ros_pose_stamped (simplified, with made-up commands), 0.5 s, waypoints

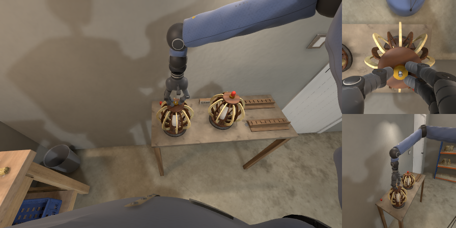R 671 54 263, 0 0 -100, -15 99 0, 21, tips 0 -22 177, 15 22 178, -15 21 178. Base. Head 8 53. Camera 132 8 865, 60 8 -80, 14 -99 0
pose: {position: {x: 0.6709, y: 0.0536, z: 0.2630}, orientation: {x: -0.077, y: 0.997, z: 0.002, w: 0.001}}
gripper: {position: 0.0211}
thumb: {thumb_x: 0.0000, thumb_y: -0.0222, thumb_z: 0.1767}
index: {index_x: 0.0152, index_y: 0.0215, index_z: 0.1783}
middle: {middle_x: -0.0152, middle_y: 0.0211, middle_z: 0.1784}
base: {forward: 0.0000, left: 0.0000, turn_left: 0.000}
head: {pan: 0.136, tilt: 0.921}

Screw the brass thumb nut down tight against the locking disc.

pose: {position: {x: 0.6695, y: 0.0541, z: 0.2625}, orientation: {x: 0.400, y: 0.917, z: 0.000, w: 0.000}}
gripper: {position: 0.0065}
thumb: {thumb_x: 0.0000, thumb_y: -0.0137, thumb_z: 0.1738}
index: {index_x: 0.0152, index_y: 0.0140, index_z: 0.1760}
middle: {middle_x: -0.0152, middle_y: 0.0133, middle_z: 0.1755}
base: {forward: -0.0003, left: 0.0004, turn_left: 0.000}
head: {pan: 0.149, tilt: 0.920}
